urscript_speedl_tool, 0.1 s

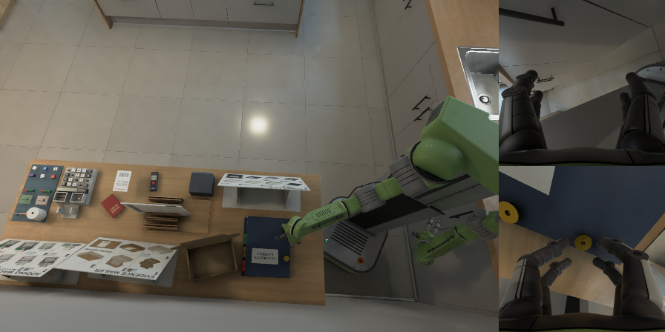R 203 1372 166, 0 100 0, -38 0 93, 39, tips 18 -26 147, 18 29 147, -18 25 146, -18 -25 146. L 975 1500 221, 53 57 62, -32 82 -48, 126, tips 19 74 147, 18 -74 146, -18 -74 147, -18 74 147. Base. Camera 2199, 0 93 36, 100 0 0

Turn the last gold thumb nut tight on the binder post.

speedl(in_tool([-0.001, 0.018, -0.086, -0.01, 0.00, -1.31]), a=5) # right
rq_move(181) # right
set_thumb([0.000, 0.000, 0.000]) # right
set_index([0.000, 0.000, 0.000]) # right
set_middle([0.000, 0.000, 0.000]) # right
set_ring([0.000, 0.000, 0.000]) # right
speedl(in_tool([0.000, 0.000, 0.000, 0.00, 0.00, 0.00]), a=5) # left
rq_move(0) # left
set_thumb([0.000, 0.000, 0.000]) # left
set_index([0.000, 0.000, 0.000]) # left
set_middle([0.000, 0.000, 0.000]) # left
set_ring([0.000, 0.000, 0.000]) # left
set_base([0.000, 0.000, 0.00])
